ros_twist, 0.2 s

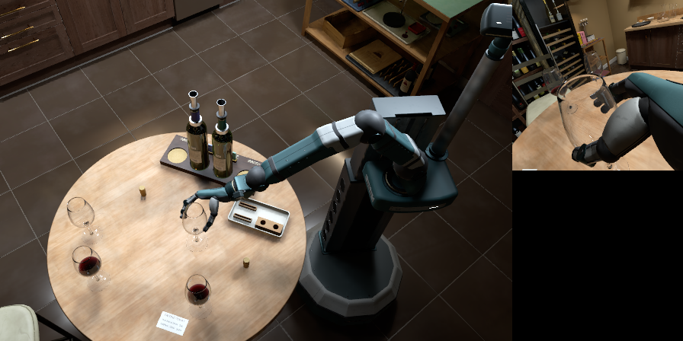R 228 -741 206, 65 -50 -57, -61 -79 0, 68, tips 15 6 124, 21 89 126, 4 89 125. Base. Camera 929 -676 1451, -57 9 -81, 10 99 4

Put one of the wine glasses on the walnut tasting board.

twist: {linear: {x: -0.163, y: 0.175, z: -0.009}, angular: {x: 0.00, y: 0.00, z: -0.19}}
gripper: {position: 0.053}
thumb: {thumb_x: 0.000, thumb_y: 0.000, thumb_z: 0.000}
index: {index_x: 0.000, index_y: 0.000, index_z: 0.000}
middle: {middle_x: 0.000, middle_y: 0.000, middle_z: 0.000}
cmd_vel: {linear: {x: 0.000, y: 0.000}, angular: {z: 0.00}}
